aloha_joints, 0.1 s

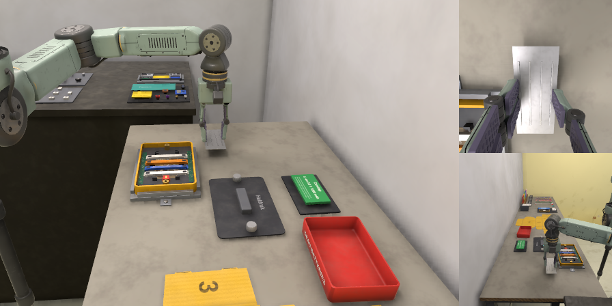R joints -80 97 83 102 81 95 68, 664 242 51, -1 -1 -100, 100 0 -1, 41. Torso joints 615. Base. Camera 566 -630 459, 14 87 -47, 99 -14 3
[-1.401, 1.690, 1.455, 1.775, 1.422, 1.663, 1.185, 0.34, 0.615, 0.000, 0.000, 0.000]

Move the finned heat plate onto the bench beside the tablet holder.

[-1.392, 1.666, 1.489, 1.753, 1.464, 1.633, 1.204, 0.30, 0.615, 0.000, 0.000, 0.000]
